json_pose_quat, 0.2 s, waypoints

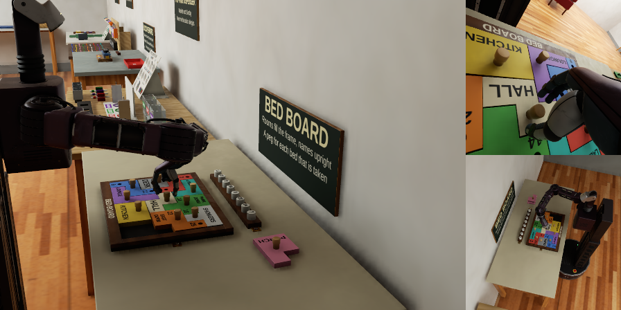R 383 16 55, 2 -2 -100, -75 66 -3, 42, tips 12 13 104, 19 67 105, 3 67 104, -8 34 55, -18 33 50. Base. Camera 140 -1391 641, 29 90 -32, 95 -30 0
{"arm": {"position": [0.383, 0.016, 0.055], "rotation": [0.005, -0.411, 0.911, -0.015], "gripper": 0.042, "thumb": [0.012, 0.013, 0.104], "index": [0.019, 0.067, 0.105], "middle": [0.003, 0.067, 0.104], "ring": [-0.008, 0.034, 0.055], "little": [-0.018, 0.033, 0.050]}, "base": [0.000, 0.000, 0.000]}

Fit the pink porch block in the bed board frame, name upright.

{"arm": {"gripper": 0.044, "thumb": [0.012, 0.011, 0.104], "index": [0.020, 0.067, 0.105], "middle": [0.005, 0.067, 0.106], "little": [-0.018, 0.033, 0.049]}}
